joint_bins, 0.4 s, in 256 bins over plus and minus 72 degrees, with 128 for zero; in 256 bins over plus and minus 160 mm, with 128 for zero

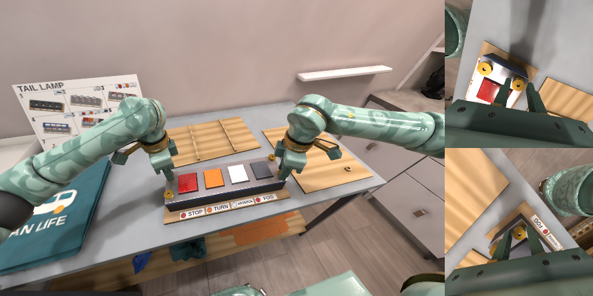R joints 91 66 -82 128 -131 111 146, 411 -275 877, 0 0 -100, -86 50 0, 32. L joints 82 22 -68 100 123 -135 -135, 496 77 880, 0 0 -100, 97 23 0, 32. Torso joints 233. Base. Head -14 46. Camera 190 -20 1269, 68 -17 -72, -25 -97 0

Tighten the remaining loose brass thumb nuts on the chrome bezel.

138 128 116 127 133 121 50 75 138 131 114 128 124 147 197 75 129 128 128 128 128 128
